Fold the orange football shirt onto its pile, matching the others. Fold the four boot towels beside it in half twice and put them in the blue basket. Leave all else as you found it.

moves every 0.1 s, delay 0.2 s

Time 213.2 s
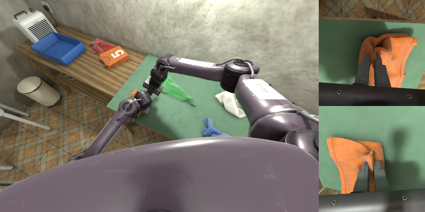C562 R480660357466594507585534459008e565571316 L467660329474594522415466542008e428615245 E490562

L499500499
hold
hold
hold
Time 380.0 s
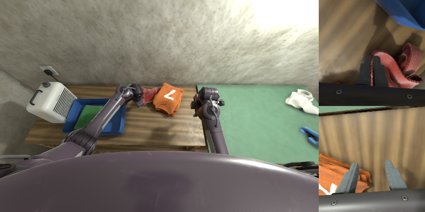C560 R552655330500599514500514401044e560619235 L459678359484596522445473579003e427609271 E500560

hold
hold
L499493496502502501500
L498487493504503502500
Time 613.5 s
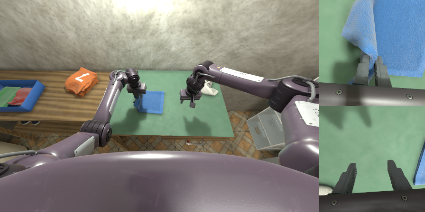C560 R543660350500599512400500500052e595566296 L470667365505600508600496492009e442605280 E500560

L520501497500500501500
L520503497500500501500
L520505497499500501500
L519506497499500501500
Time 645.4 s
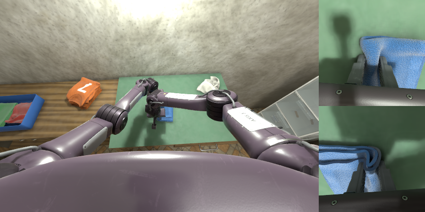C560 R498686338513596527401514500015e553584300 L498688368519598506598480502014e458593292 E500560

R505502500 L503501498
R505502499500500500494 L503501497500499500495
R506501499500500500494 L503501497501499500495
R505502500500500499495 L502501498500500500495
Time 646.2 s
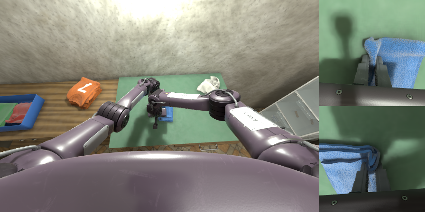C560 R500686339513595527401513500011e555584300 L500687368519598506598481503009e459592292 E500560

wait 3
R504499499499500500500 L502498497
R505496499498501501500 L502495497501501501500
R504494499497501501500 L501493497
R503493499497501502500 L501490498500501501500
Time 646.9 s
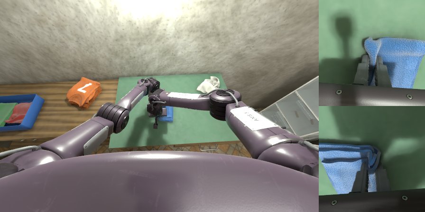C560 R501685338512596525401512500011e556583300 L500686368518598506598482502009e458593291 E500560

R503491498498501502500 L501489497500502501500
R502489498499501502500 L501488498
R502489498499501502500 L501488498
R503488499499500503500 L502487498
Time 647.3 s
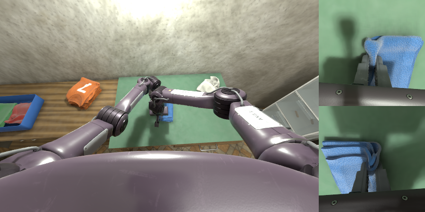C560 R502681338509597522400509501011e559582301 L501682367517598506598483500009e457595289 E500560

R503488499499499504500 L502487498
R504488499500499504500 L503486498
R505488499500499504500 L504486498
R505487499500499505500 L505486498
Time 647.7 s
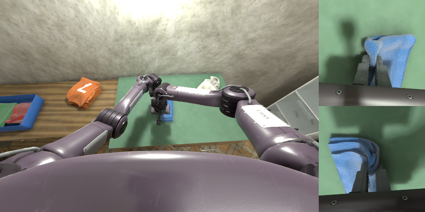C560 R503677338504598522400505500011e566580301 L502677367517598506598483500009e456597288 E500560

R505487499500499506500 L505486499
R505487499500499505500e517492500 L505486498
R503487498500499505500 L505486498
R502487498500499505500 L503486498
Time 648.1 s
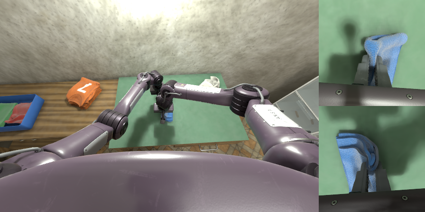C560 R505671338497598522400497499011e574577301 L504671367517598506598483500009e457597287 E500560

R502487497500499505500 L502486497
R501486497500499505500 L502486497
R501487497500499504500 L501486497
R501488498500499504500 L501486497
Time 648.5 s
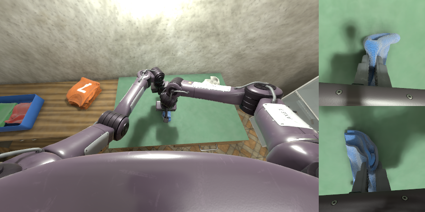C560 R506665337490597522400491497011e581575299 L506666367517598506598483500009e458598286 E500560

R501488498500499504500 L501487497
R500488497500499504500 L501488497
R501489497500499504500 L500488497
R500489497500499503500 L499489496
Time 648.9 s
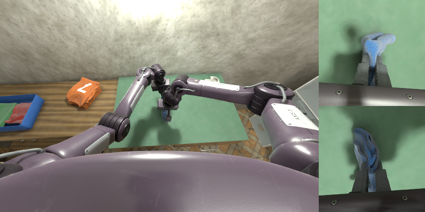C560 R507660337484596522401485496011e585574298 L506660366517598506598483500009e459598285 E500560

R500490497500499503500 L500489497
R500491497499500503500 L500490497
R500492497499500503500 L500491497
R499493497500499502500 L500493497
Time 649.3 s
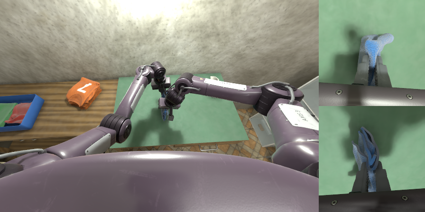C560 R507656336481596521402481495011e589572297 L506656365517598506598483500009e460599284 E500560

L499495498
R499498499
hold
hold
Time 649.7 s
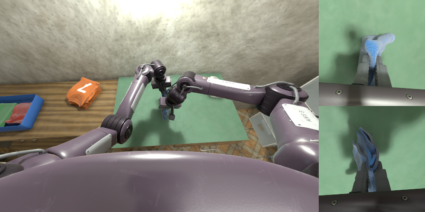C560 R507654336479596521402480494011e590572297 L506654365517598506598483500009e461599284 E500560

hold
hold
hold
R499499498 L499499499
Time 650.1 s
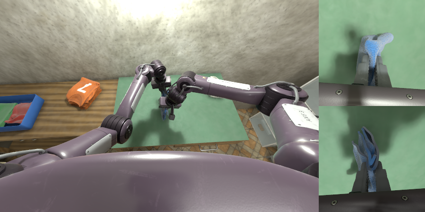C560 R507654336479596521402480494011e590572297 L506654365517598506598483500009e461599283 E500560

hold
hold
hold
hold
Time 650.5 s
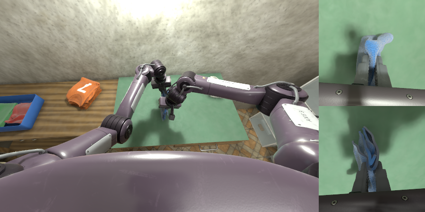C560 R507654336479596521402480494011e590572297 L506654365517598506598483500009e461599284 E500560

hold
hold
hold
hold
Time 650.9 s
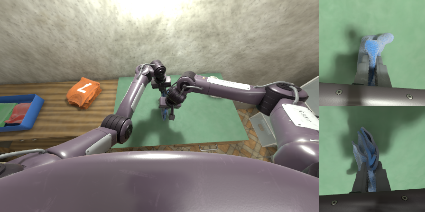C560 R507654336479596521402480495011e590572297 L506654365517598506598483500009e461599284 E500560

hold
hold
hold
hold
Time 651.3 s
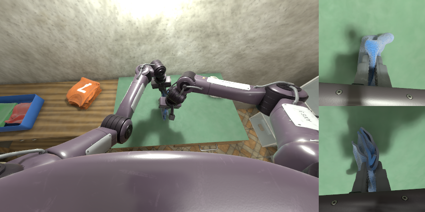C560 R507654336479596521402480495011e590572297 L506654365517598506598483500009e461599284 E500560

hold
Re498496502 L499498499
R499494499e499491502 L499493499e499491504
R499486499e499486501 L499486499e499483504
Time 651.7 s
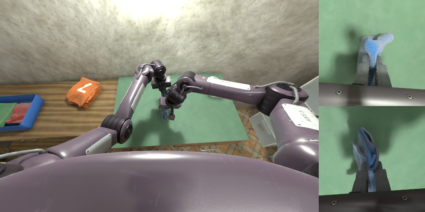C560 R507655336480596521402480495011e590571297 L506654365517598506598483500009e461599284 E500560

R499478498e499481500 L499478498e500478503
R499473498e500478501 L499473498e501476503
R499474498e500479501 L499474498e501477503
R499478498e499481500 L500478499e500477504
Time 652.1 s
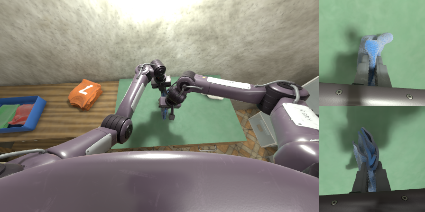C560 R507653336479596521402480495011e590572297 L506653365517598506598483500009e461600284 E500560

R499481499e499481500 L500480499e499477504
R499482499e499481500 L499481499e499477503
R499487499e498484500 L499487499e497479503
L499495498
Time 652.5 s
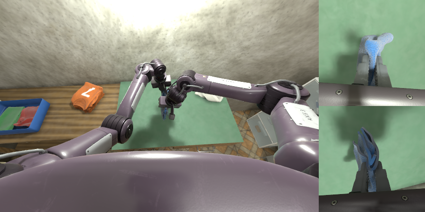C560 R507653336479596521402480495011e590571297 L506653365517598506598483500009e461599283 E500560

hold
hold
hold
hold
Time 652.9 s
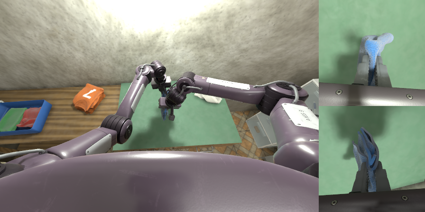C560 R507655336479596521402480494011e590571297 L506655365517598506598483500009e461599283 E500560

hold
hold
hold
hold
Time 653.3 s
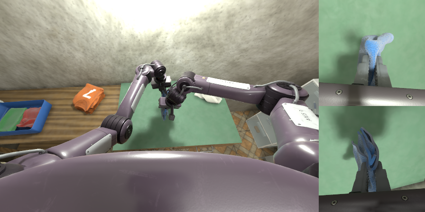C560 R507655336479596521402480494011e590571297 L506654365517598506598483500009e461599283 E500560

Le498495507
Le495491511
Le493489514
Le493488514
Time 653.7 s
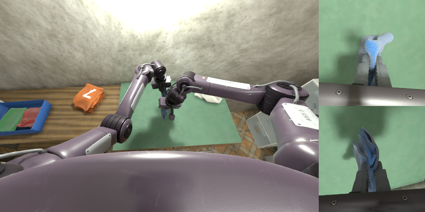C560 R507655336479596521402480495011e590571297 L506655365517598506598483500009e460598285 E500560

hold
R499499498
hold
hold
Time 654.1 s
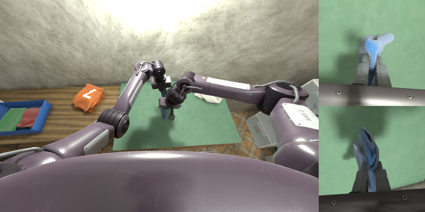C560 R507655335479596521402480494011e590571297 L506655365517598506598483500009e458596287 E500560

hold
B500501500
B500505501
B499513501
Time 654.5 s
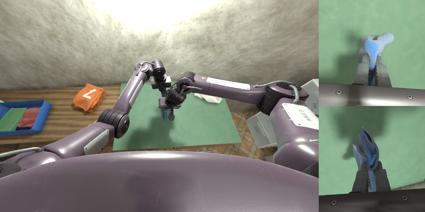C560 R507655335479596521402480494011e590571297 L506655365517598506598483500009e458596288 E500560

B498522502
B498531502
B498538503
B497544504
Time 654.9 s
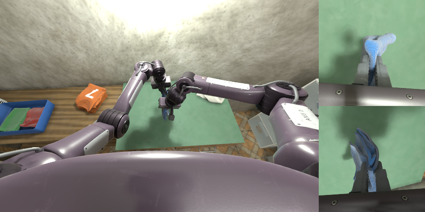C560 R506655335479595521402480495011e590571297 L505655365517598506599483500009e459596288 E500560

B496550505
B496555504
B496559504
B496562505
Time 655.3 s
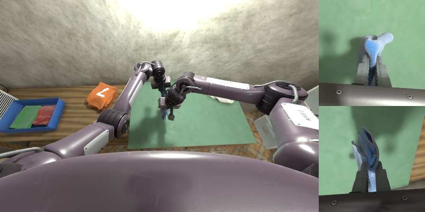C560 R507655335479596521402480495011e589571297 L506655365517598506598483500009e457596287 E500560

B495564506
B495565506
B495565505
B496564505
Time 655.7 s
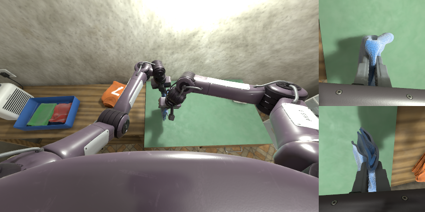C560 R507655335479596521402480495011e594571297 L506655365517598506598483500009e462596288 E500560

B496562505
B496558505
B496554504
B496549504
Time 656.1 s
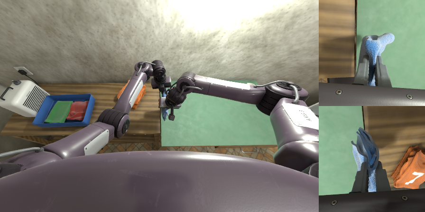C560 R507655335480596521402480495011e591571297 L507655365518598506598482500009e459596288 E500560

B497543503
B498535503
B498528503
B498521502
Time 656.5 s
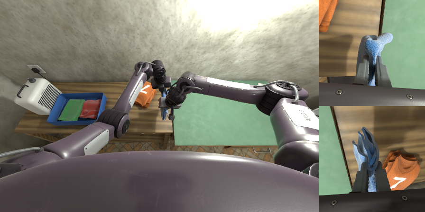C560 R508655336480596521402480495011e593571297 L507655365518598506598482500009e461596288 E500560

B499512501
B500505500
B501505500
B503511501
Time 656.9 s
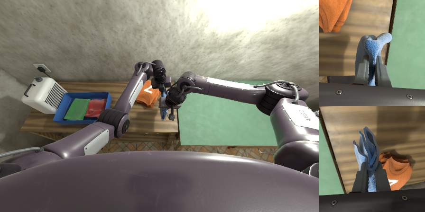C560 R508655336480596521402480495010e591571297 L507655365518598506598482500009e459596288 E500560

L498499499500500500500 B505519503
B507527504
B509534505
B511541505
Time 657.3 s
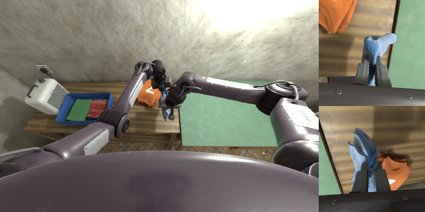C560 R506655336479595521402480495010e590571297 L505655365517598506599483499009e458596288 E500560

B512547506
B513551506
B514555507
B516559508
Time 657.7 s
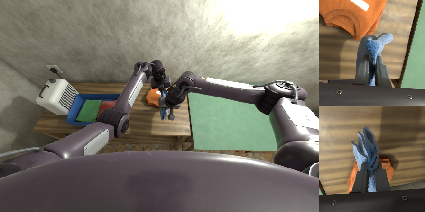C560 R507655336479596521402480495010e589571297 L506655365517598505598483499009e458596288 E500560

B516562509
B517564509
B517566509
B517566508
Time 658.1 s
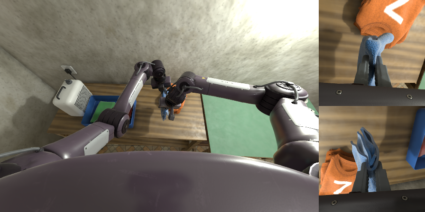C560 R507655336479596521402480495010e589571297 L506655365517598505598483499009e458596288 E500560

B517565508
B516564508
B516562508
B515558508
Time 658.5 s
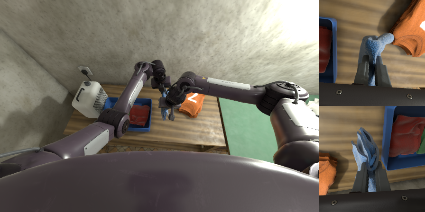C560 R507655335479596521402480495010e590571297 L506655365517598506598483499009e458596287 E500560

B514554508
B513550507
B512544505
B510538505
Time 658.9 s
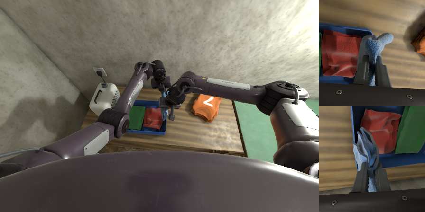C560 R507655335479596521402480495010e593571296 L507655365518598505598482499009e462596287 E500560

B508532504
B506525503
B504517502
B502509502
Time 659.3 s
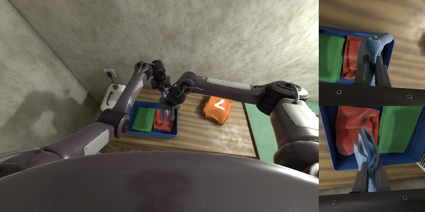C560 R507655335479596521402480495010e592571296 L507655365518598505598482499009e460596287 E500560

hold
hold
hold
hold
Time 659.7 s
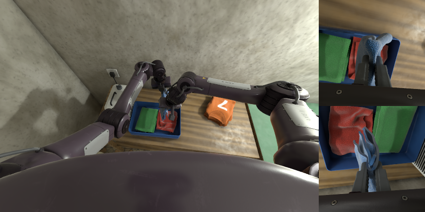C560 R507655335479595521402480495010e590571297 L506655365517598506598483499009e458596288 E500560

hold
hold
hold
hold
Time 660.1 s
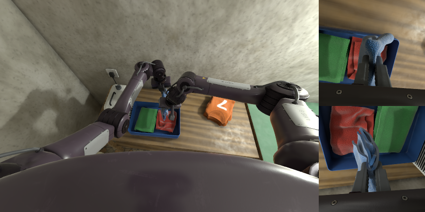C560 R507655335479595521402480495010e590571297 L506655365517598506598483499009e458596288 E500560

hold
hold
hold
hold
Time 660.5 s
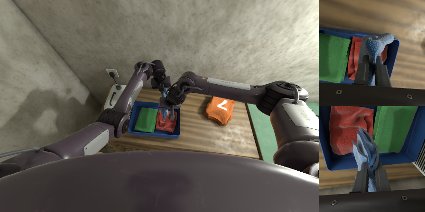C560 R507655335479595521402480495010e590571297 L506655365517598506598483499009e458596288 E500560

hold
hold
hold
hold
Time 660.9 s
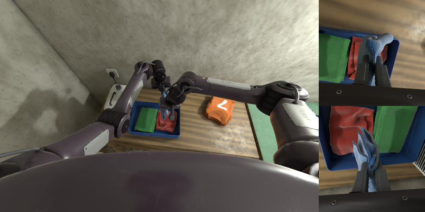C560 R507655335479595521402480495010e590571297 L506655365517598506598483499009e458596288 E500560

hold
hold
hold
hold
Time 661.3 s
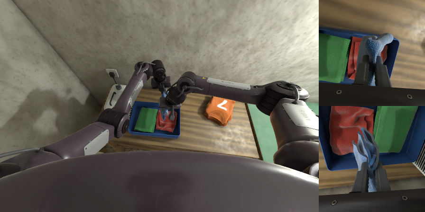C560 R507655335479595521402480495010e590571297 L506655365517598506598483499009e458596288 E500560

hold
hold
hold
hold
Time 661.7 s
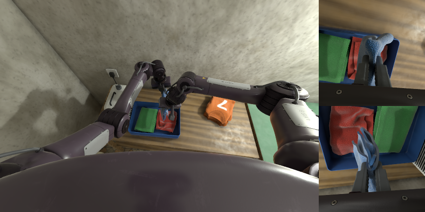C560 R507655335479595521402480495010e590571297 L506655365517598506598483499009e458596288 E500560

hold
hold
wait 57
R498501497500500500500 L498501496500500500500
R497504494 L498503494500501500500
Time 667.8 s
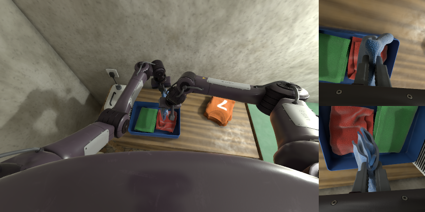C560 R507655335479595521402480495010e590571297 L506655365517598506598483499009e458596288 E500560

R496505493500501500500 L498505492500501500500
R496505492501501500500 L498505492499501500500
R496506492501501500500 L497506492499502500500
R495506492500501501500 L497506492
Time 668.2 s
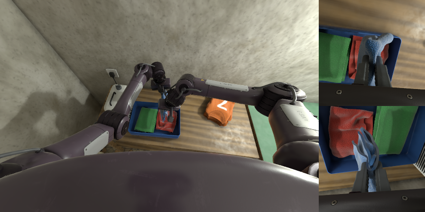C560 R506658333480595522402480497010e589573296 L506657362517598504598483497009e458598286 E500560

R494506492500502501500 L497507491500501500500
R494507492 L497507491500502500500
R494507492500501500500 L496508491499502500500
R494507492500502500500 L495508492499502500500
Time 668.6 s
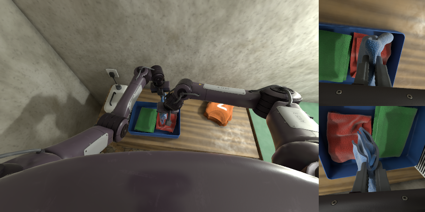C560 R504660330480595523402479500010e588576296 L505661359517598504598483494009e456600284 E500560

R493508492501502500500 L495508492500502500500
R493509493501502501500 L495508492500503500500
R492509493500502501500 L494509492
R492509494500502501500 L494509494500502500500
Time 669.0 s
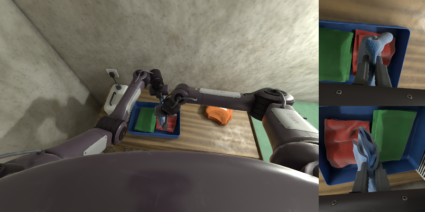C560 R501665327480595524402479503010e586579295 L503665356518598502598483490009e455602283 E500560

R492509494500502501500 L494510495500502500500
R492509495500502500500 L494510495500502500500
R491510496500502500500e490504502 L493510495500502500500
R490510496501502501500e490504502 L492510496500503500500
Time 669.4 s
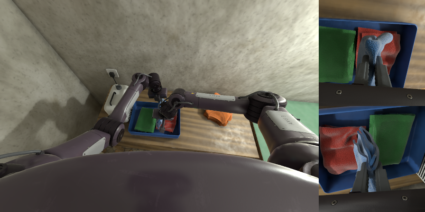C560 R498669325481595524402479506010e583582295 L501669355517598501598483488009e452603282 E500560

R490510497501502501500 L491510496
R490510497500502501500 L490510497501502500500
R489510497 L489510497501502501500
R489510497500501501500 L490510497
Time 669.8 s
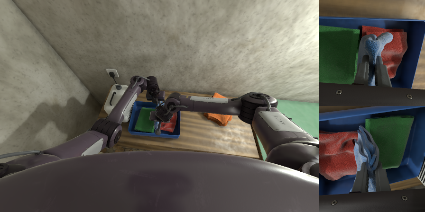C560 R493674324480595525403478508010e579584295 L496675354517598501597483485009e449604281 E500560

R489510497500501502500 L489510498500501501500
R488510498 L489510499500501501500
R488510499500501501500 L489509499501501501500
R488509499 L488508499501501501500
